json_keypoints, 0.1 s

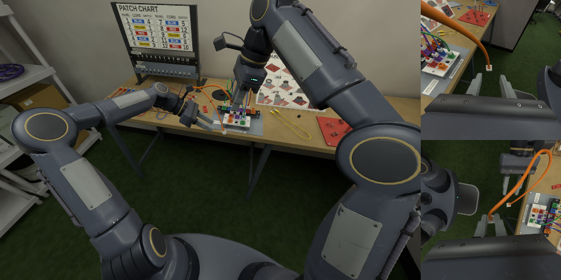R 451 36 326, -6 22 -97, 97 26 0, 16. L 516 126 171, 10 -83 -56, -98 -18 9, 40. Base. Camera 50 19 594, 66 15 -73, 22 -97 0
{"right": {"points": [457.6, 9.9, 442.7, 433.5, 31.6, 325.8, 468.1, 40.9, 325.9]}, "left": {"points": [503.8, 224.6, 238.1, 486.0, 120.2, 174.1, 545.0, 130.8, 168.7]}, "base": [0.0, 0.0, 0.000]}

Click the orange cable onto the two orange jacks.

{"right": {"points": [457.7, 9.9, 442.8, 441.2, 33.7, 325.9, 460.5, 38.9, 325.9]}, "left": {"points": [515.9, 214.9, 204.2, 488.9, 107.5, 149.1, 548.1, 113.9, 140.3]}, "base": [0.1, 0.0, 0.000]}
